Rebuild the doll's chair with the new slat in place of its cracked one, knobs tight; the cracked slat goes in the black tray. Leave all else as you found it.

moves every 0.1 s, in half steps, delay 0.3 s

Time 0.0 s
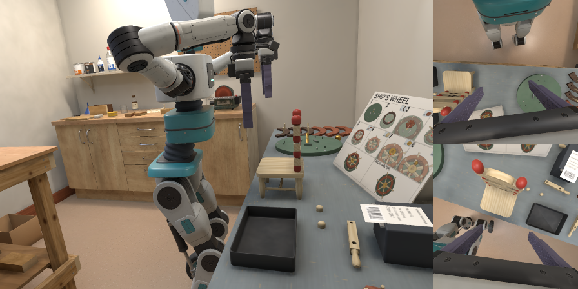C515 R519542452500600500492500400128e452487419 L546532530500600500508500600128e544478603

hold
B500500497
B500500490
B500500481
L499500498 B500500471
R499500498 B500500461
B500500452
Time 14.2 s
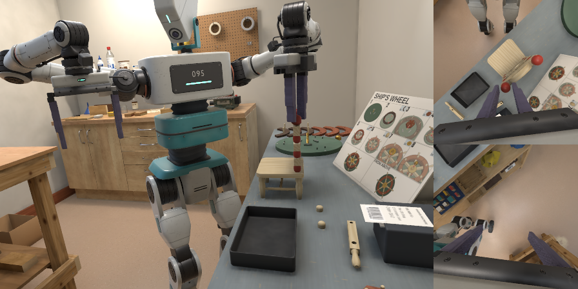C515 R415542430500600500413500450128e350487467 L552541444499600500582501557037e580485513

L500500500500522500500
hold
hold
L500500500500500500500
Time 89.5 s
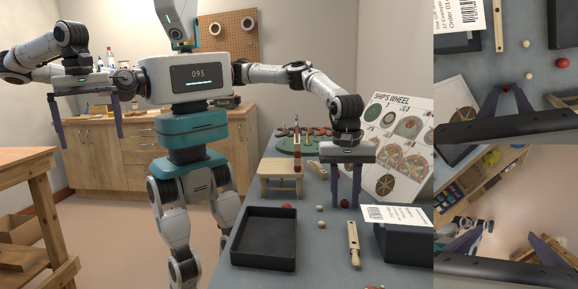C515 R415542430500600500413500450128e350487467 L579600426500600500403500525039e570514498

L498402505
L495388512
L492382520e519428524
L485386532e521426532
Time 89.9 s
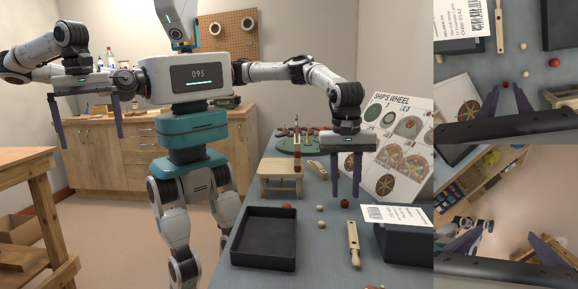C515 R415542430500600500413500450128e350487467 L578589426500600499403500525039e572509499

L480390546
L476396555
L471402563
L469408572503500501500
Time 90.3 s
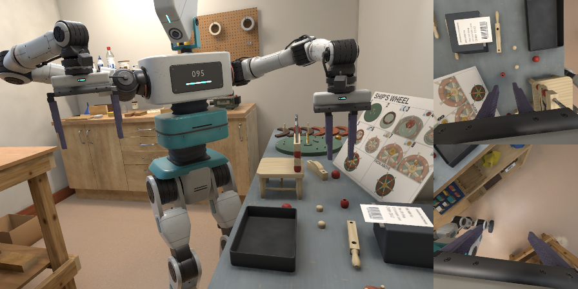C515 R415542430500600500413500450128e350487467 L577567430500600499403501525039e576494506

L466416580
L461426587
L460442594
L458462595e520478571
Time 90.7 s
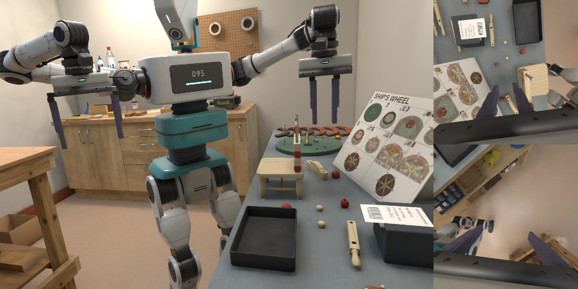C515 R415542430500600500413500450128e350487467 L570543446501600499403501525039e583481518

L465496578e517492556
L476526555e514506538
L486536529
L494528510
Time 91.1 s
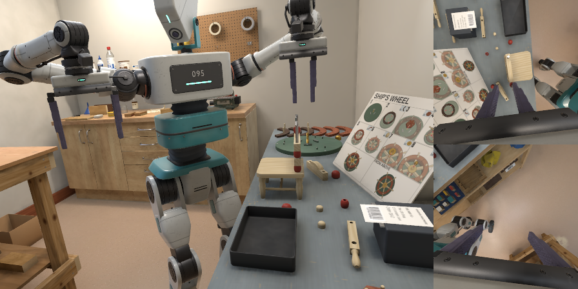C515 R415542430500600500413500450128e350487467 L562532466501600499403501525039e588475534

L499516503
L500506500
hold
hold
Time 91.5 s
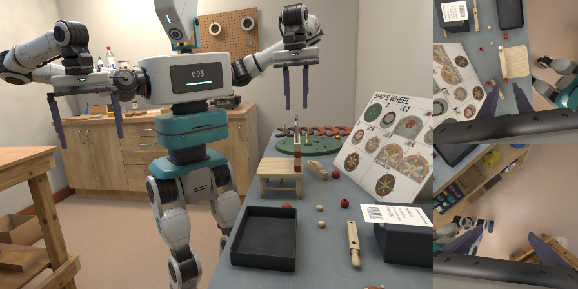C515 R415542430500600500413500450128e350487467 L559538472500600500403500525039e590476540

hold
L500524500
L500550500
L502566499
L501568497
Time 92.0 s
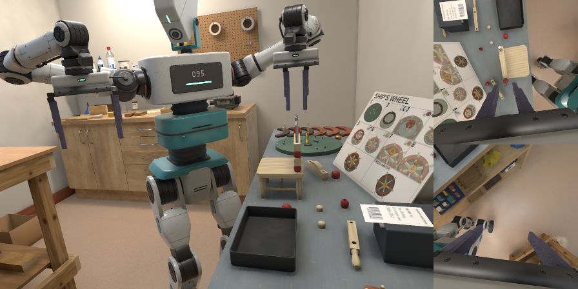C515 R415542430500600500413500450128e350487467 L559539471500600500403500525039e590477540

L500556500
L500538500
L500518500
hold
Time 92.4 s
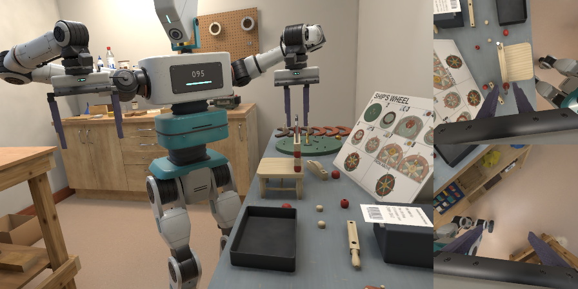C515 R415542430500600500413500450128e350487467 L559553471500600500403500525039e592482539

hold
L500500500500500500461
hold
hold
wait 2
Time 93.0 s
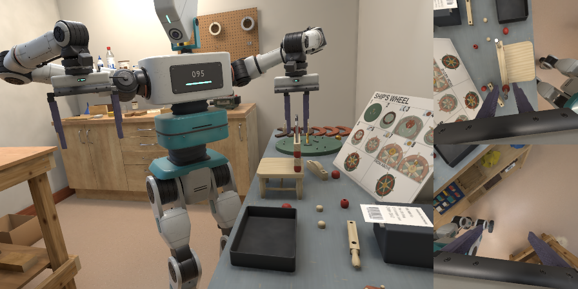C515 R415542430500600500413500450128e350487467 L559556471500600500403500525039e593484538

hold
hold
hold
L500472500
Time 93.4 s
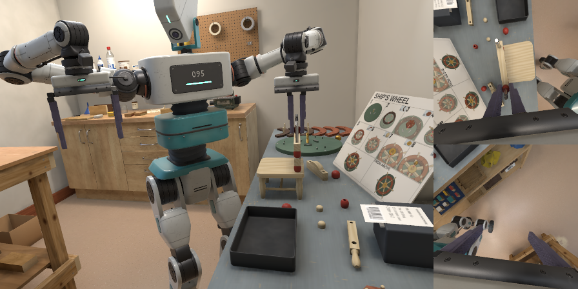C515 R415542430500600500413500450128e350487467 L559556471500600500403500525019e593484538

L500442500e492472506
L500418500
L502408499
L507422492
L517448480
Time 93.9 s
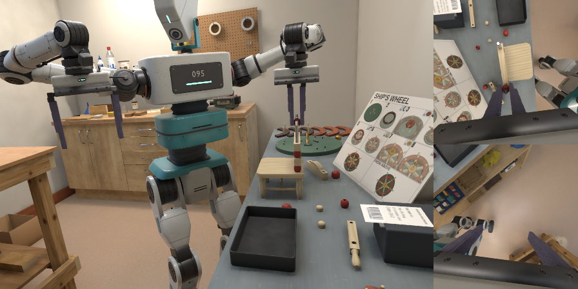C515 R415542430500600500413500450128e350487467 L559550471500600500403500525019e592481539

L537488462
L553522445
L560552437
L560570437e496528460
